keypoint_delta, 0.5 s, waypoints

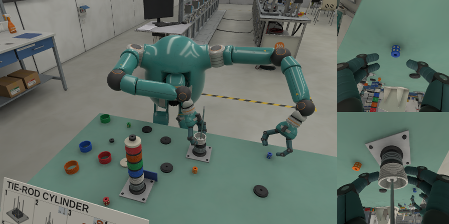R 150 668 803, 35 91 -21, 50 0 86, 48, tips 0 -34 134, 12 30 131, -12 33 133. L 481 701 774, -47 86 -18, 49 9 -87, 55, tips 0 37 134, 12 -36 135, -12 -35 135. Base. Camera 746, 0 54 84, 100 -1 0

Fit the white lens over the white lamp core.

R499506500508501514493501488t500507499i500497499m500495499 L500500500t500501499i500501500m500501500
